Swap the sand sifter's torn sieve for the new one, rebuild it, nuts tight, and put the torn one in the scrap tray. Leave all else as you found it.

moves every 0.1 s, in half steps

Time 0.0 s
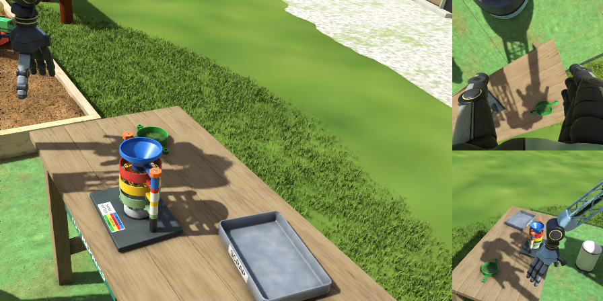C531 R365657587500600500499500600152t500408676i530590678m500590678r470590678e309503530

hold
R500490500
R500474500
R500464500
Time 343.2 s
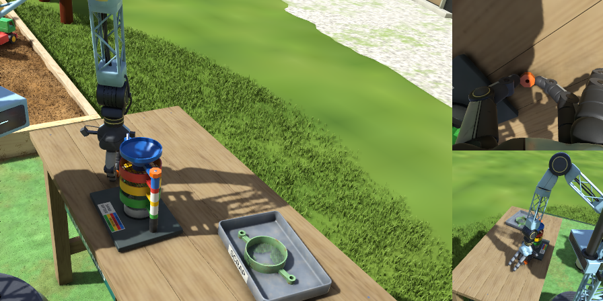C531 R434716558500600500504500600028t500473676i530622660m500524678r470625657e424535529

Rt500515494i500497502m500478491r500494505
R500502500t500520492i500493505m500471487r500492506
R502494501i500492506m500473488r500492506
R500478500i500495504m500473488r500492506
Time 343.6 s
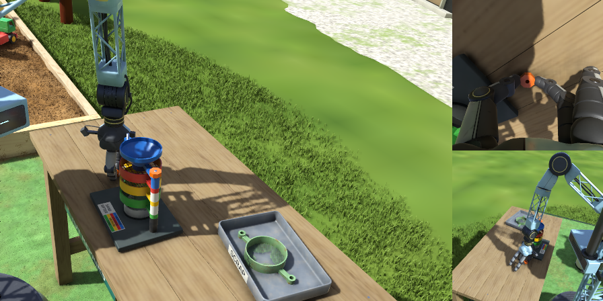C531 R434715558500600500504500600023t500475675i530610669m500522677r470616664e424535529

R500448500t500518494i500498501r500492505
R498422499r500492505
R498404499i500499500r500492505
R501398498i500495503m500472488r500492505e479434413
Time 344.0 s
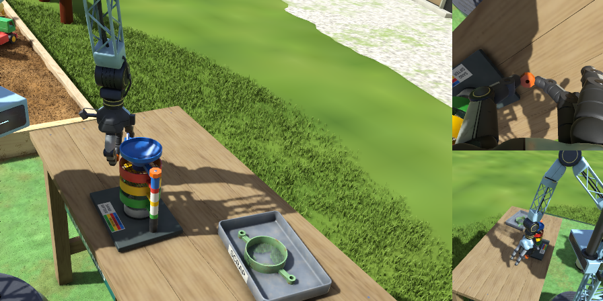C531 R434698558501600500504500600023t500475675i530608670m500522677r470607670e420524518

R504396495i500493504r500492505
R507396491i500493504r500492504
R512396484r500492504
R520400475i500496502r500494503
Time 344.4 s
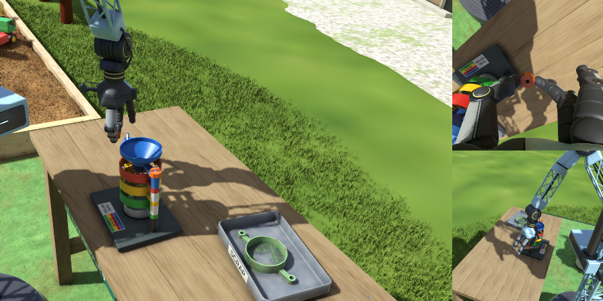C531 R436676555501600500504500600023t500475675i530601674m500522677r470598675e413510500

R531408463
R540416452
R547430443500498503500i500497501
R552444437
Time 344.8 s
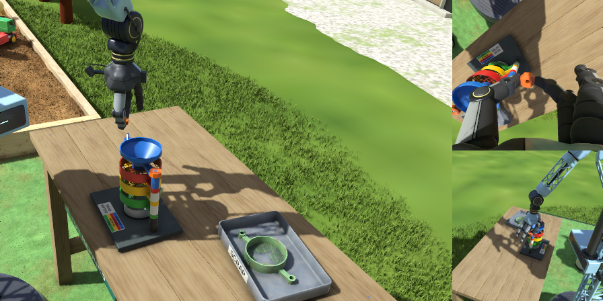C531 R445659545500600500503500600023t500475675i530598675m500522677r470595676e405501484

R552462439
R545480449500498500500i500497501
R527502468
R511520486
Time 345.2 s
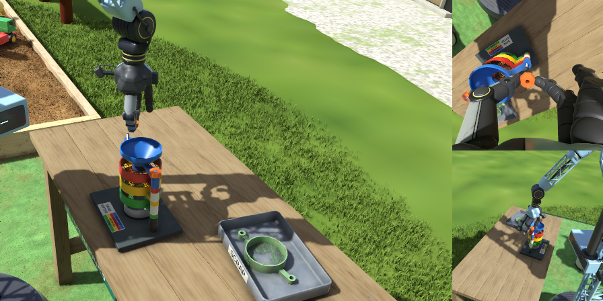C531 R453656536500600501502499600023t500475675i530595676m500522677r470595676e404500475

R504518498
hold
hold
hold
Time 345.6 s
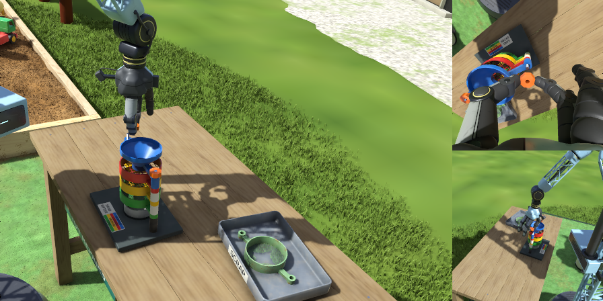C531 R453658536500600501502499600023t500475675i530595676m500522677r470595676e405501476

hold
hold
hold
R488502499
R478506498
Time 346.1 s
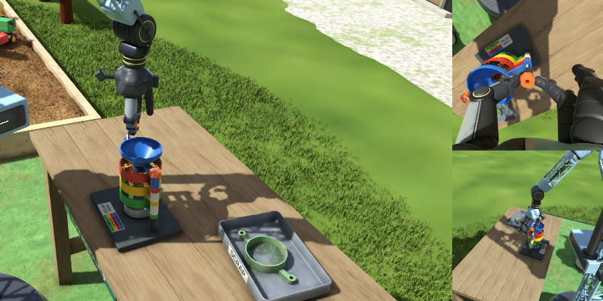C531 R452658536500600501502499600023t500475675i530595676m500522677r470595676e405501476

R477508500498502499500
R486512499
R494512501499500502500
R497512500
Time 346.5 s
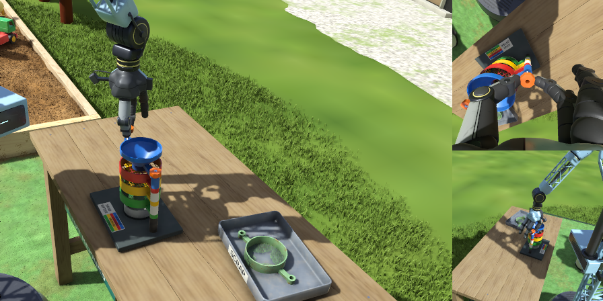C531 R449660536500600500503500600023t500475675i530595676m500522677r470595676e405501477

R500512500
R500510500
R500506500
hold
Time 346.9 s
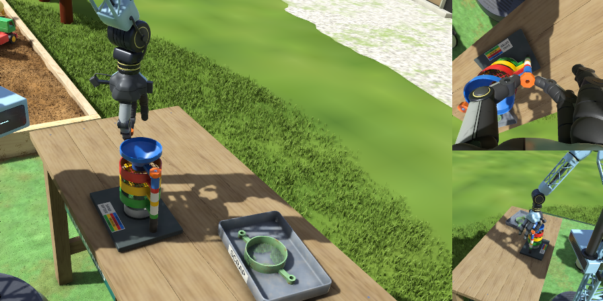C531 R449663536500600500503500600023t500475675i530595676m500522677r470595676e407502478

hold
hold
R500506500t500517494m500474489
R500512500501508498500
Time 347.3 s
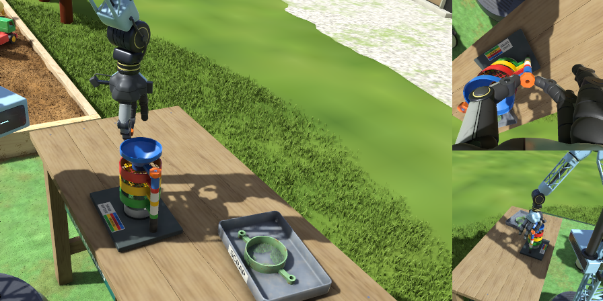C531 R449663536500600500503500600023t500475675i530595676m500522677r470595676e407503478

R500510500501544498500t500516494m500475490
R500504500500582500500t500515495m500476491
R500502500500602500500
R500500500500606500500
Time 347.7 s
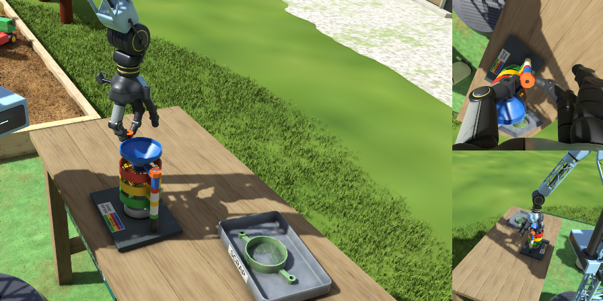C531 R449664535500600500551500586023t500475675i530595676m500522677r470595676e404501485

R499500502501606498500
R499502502500606500500t500514495m500479492
R499500502500606500500t500506498m500490497
R500500503500604500500t500499500m500500501
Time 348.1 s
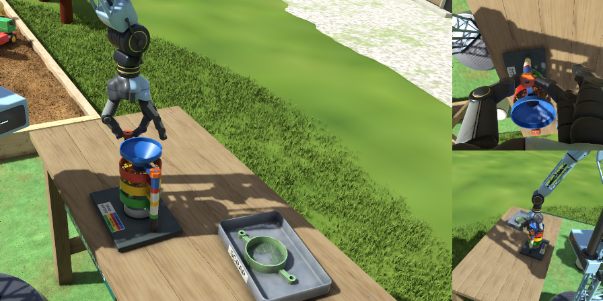C531 R449664535500600500597500524024t500475675i530595676m500522677r470595676e399499493

R500500503500572500500m500501500
R500500503498520499500
R500502500498464499500t500500499m500501499
R498504499500422500500t500499500m500502500
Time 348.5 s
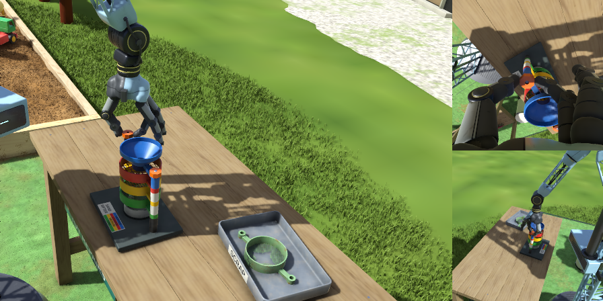C531 R449664536500600499600500498027t500473676i530595676m500523678r470595676e398499496

R500504497500402500500t500496500m500504500
R501504498500396500500t500495500m500504500
R500502500500394500500
R500502500500394503500t500498500i500507497r500507497
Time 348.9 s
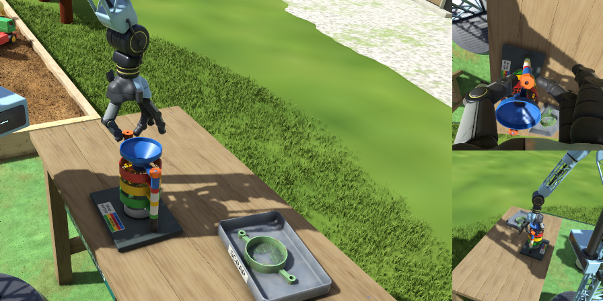C531 R449665536501600500569500572036t500468676i530595676m500528678r470595676e403501488

R500500500499396502500t500503500i500530481m500497500r500529481
R501500498500396500500t500504500m500496500
R498500499500412500500
R500500497500460500500t500504500m500496500r500508493
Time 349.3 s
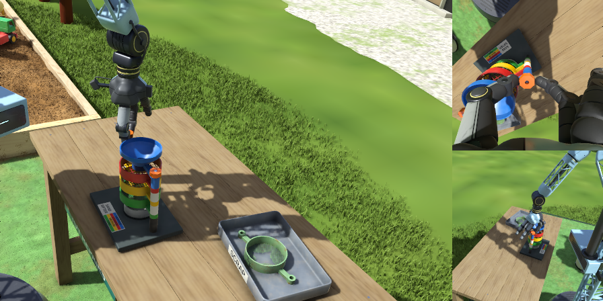C531 R449665536500600500502500600031t500471675i530622659m500525678r470622659e408503479

R500500500500514500500t500504500
R499500502500562500500t500504500i500501499m500501500
R500500500500592500500t500502500m500496499r500500501
R499498502500604500500t500509497i500497502m500484495r500495504
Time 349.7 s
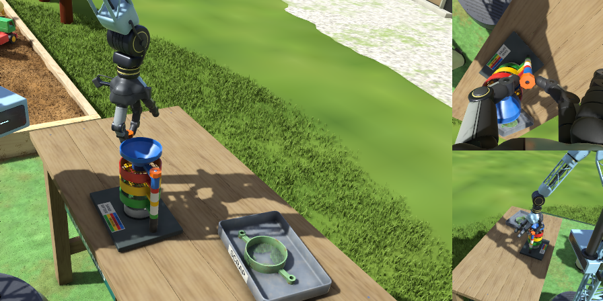C531 R449665535500600500537500593028t500473676i530624657m500525678r470625657e406502484

R499498502501606498500t500515494i500493506m500473489r500493506
R500498500501606498500t500518493i500493506m500472488r500490508
R499498502500606500500t500514495i500495504m500479492
R499498502500606500500t500505499i500501499m500492498r500504497
